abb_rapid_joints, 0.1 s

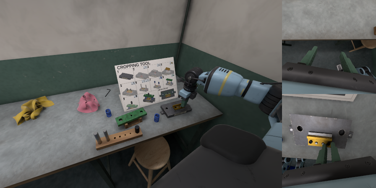R joints 74 77 -57 91 -99 84 6, 448 -535 64, 0 0 -100, 10 -99 0, 13. L joints 60 74 -35 127 -109 73 20, 461 330 146, 42 -20 -89, -44 -90 0, 68. Torso joints 427. Base. Head -32 39. Camera 176 -45 547, 66 -41 -63, -53 -85 0
T_ROB_R: MoveAbsJ [74.1,76.9,-56.5,91.3,-98.7,84.3,6.4], vmax, fine, tool0;
T_ROB_R: g_MoveTo 12.7;
T_ROB_L: MoveAbsJ [60.0,74.3,-35.0,127.0,-108.6,72.8,20.0], vmax, fine, tool0;
T_ROB_L: g_MoveTo 67.9;
Set_torso [426.8];
Set_base [0.0,0.0,0.0];
Set_head [-32.0,39.1];

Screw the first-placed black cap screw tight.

T_ROB_R: MoveAbsJ [73.7,76.8,-56.1,91.2,-98.8,84.2,1.9], vmax, fine, tool0;
T_ROB_R: g_MoveTo 0.0;
Set_base [0.0,-0.1,0.0];
